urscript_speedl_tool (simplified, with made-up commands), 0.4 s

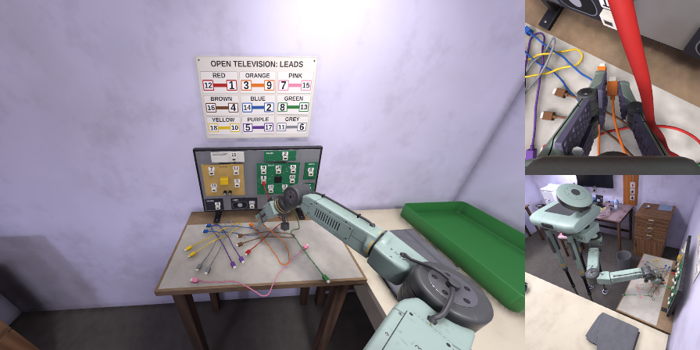R -2 506 583, -48 77 42, 82 21 54, 13. Base. Head -3 27. Camera 564, 0 45 89, 100 0 0

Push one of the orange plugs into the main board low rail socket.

speedl(in_tool([0.000, 0.000, 0.000, 0.00, 0.00, 0.00]), a=5)
rq_move(255)
set_base([0.000, 0.000, 0.000])
set_head([0.00, 0.00])
